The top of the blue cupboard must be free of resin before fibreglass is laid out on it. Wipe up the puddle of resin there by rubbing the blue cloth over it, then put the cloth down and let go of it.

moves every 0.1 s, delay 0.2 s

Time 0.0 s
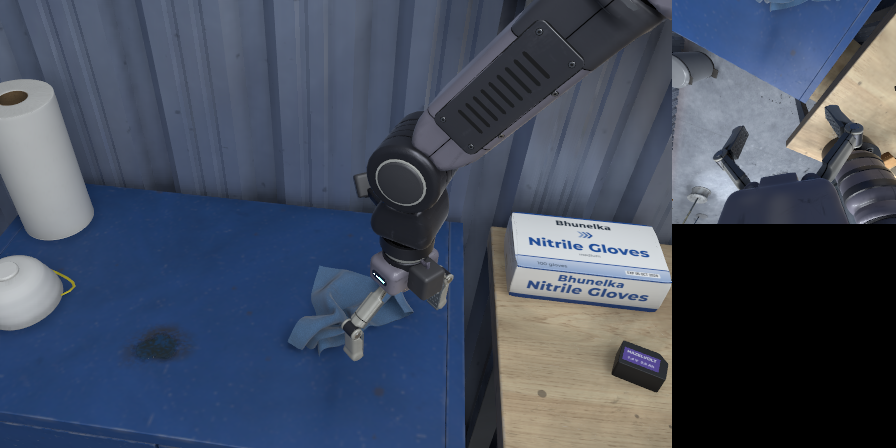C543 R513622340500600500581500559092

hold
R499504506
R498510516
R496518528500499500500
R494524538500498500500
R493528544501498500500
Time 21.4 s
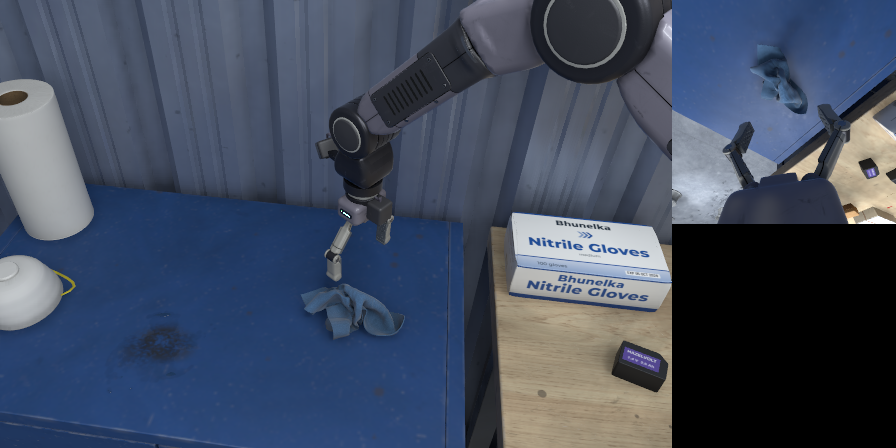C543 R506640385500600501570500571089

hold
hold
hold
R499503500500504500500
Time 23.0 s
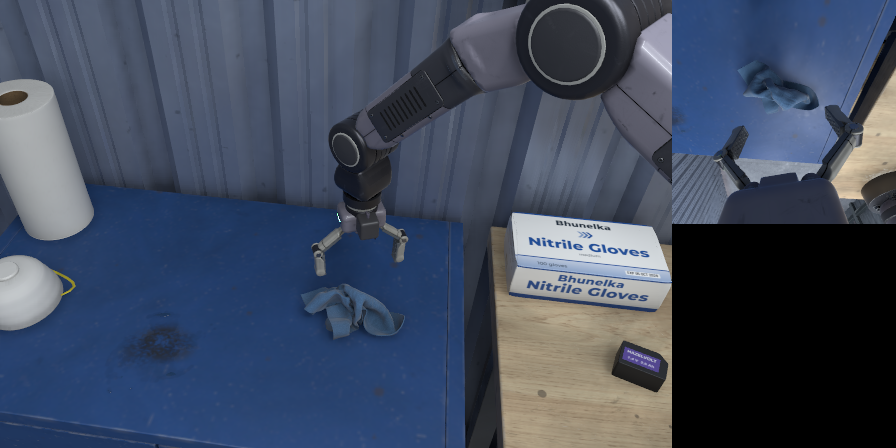C543 R506649386500600500598500520092

R500513502500519500500
R499513502500519500500
R499513502500518500500
R500512502500516500500
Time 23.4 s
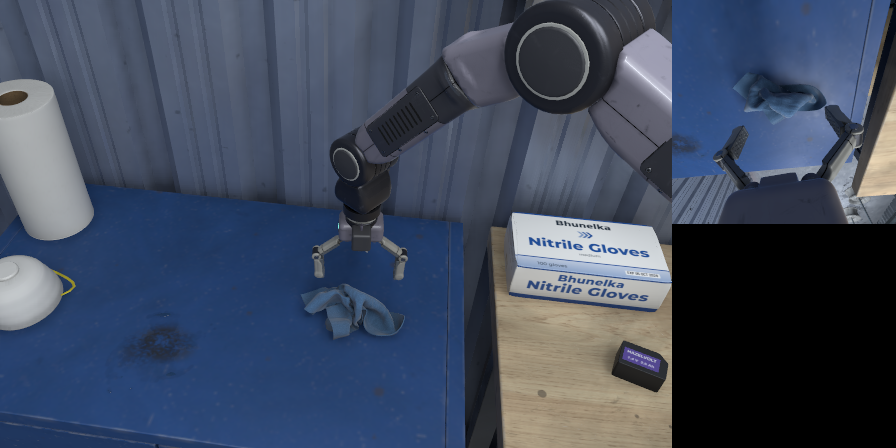C543 R506654387500600500600500493092

R500511501500515500500
R500509501501512500500
R499505501501508500500
R500502500500504500500
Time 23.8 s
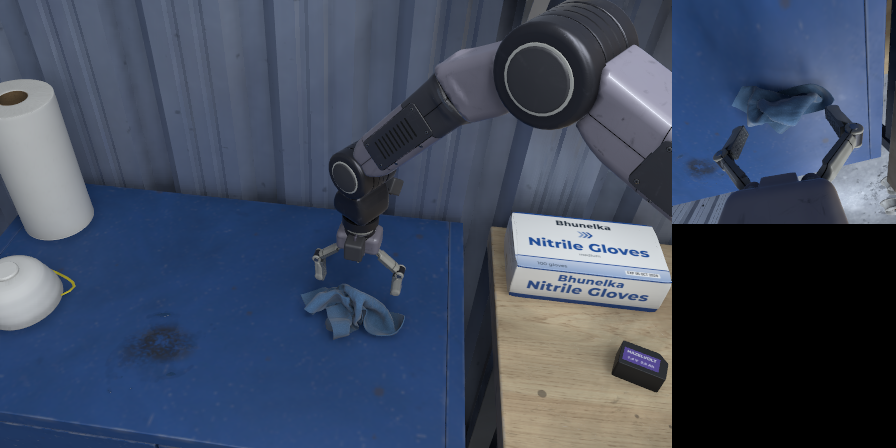C543 R506660388500600500595500469092

R500501500
hold
hold
R500501500
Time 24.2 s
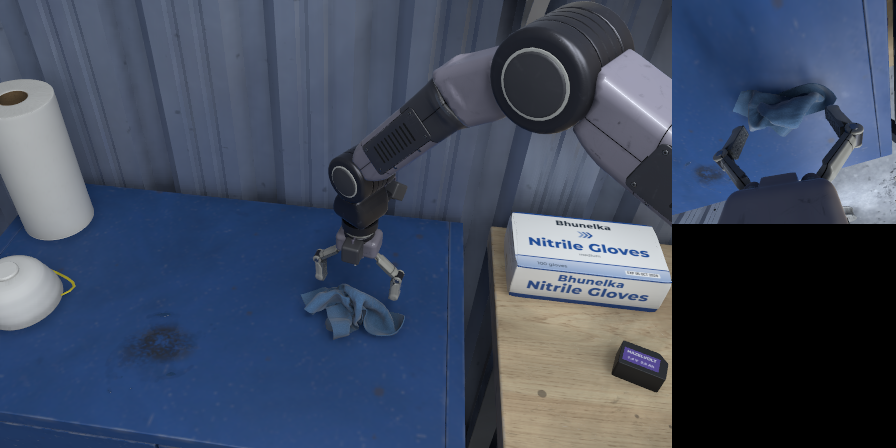C543 R505660388500600500594500465092

R500507499
R500515499
R499522498500499500500
R499524498
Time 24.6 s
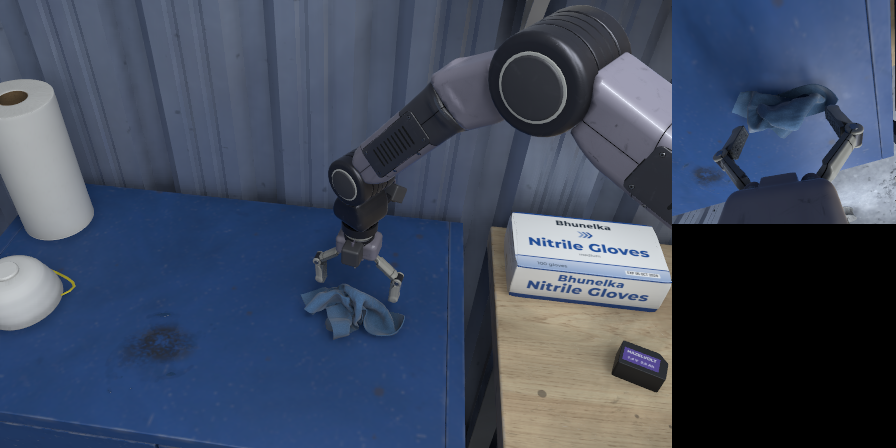C543 R506662388500600500594500465092

R499522498
R500517498
R500511499
R500507500
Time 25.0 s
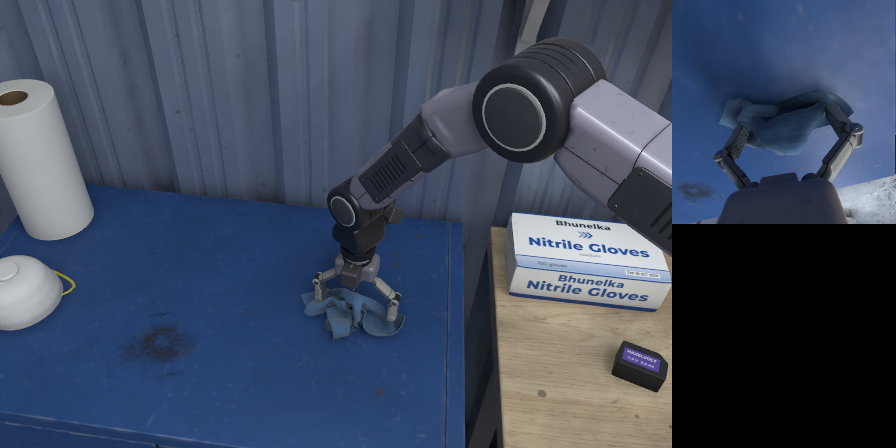C543 R505671387500600500594500466092

R500504500
R500503500500500500490
R500501500500500500490
R500499500500500500490
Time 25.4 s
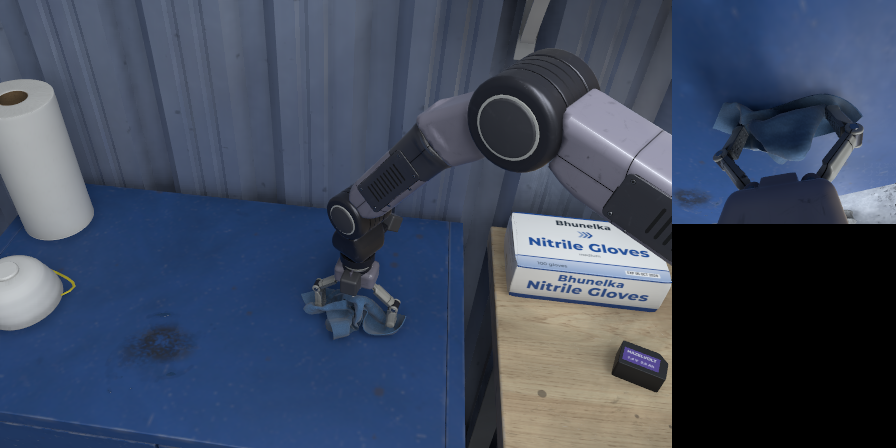C543 R505674387500600500594500466092

R500498500500500500490
R500498500500500500490
R500500500500500500490
R500500500500500501490
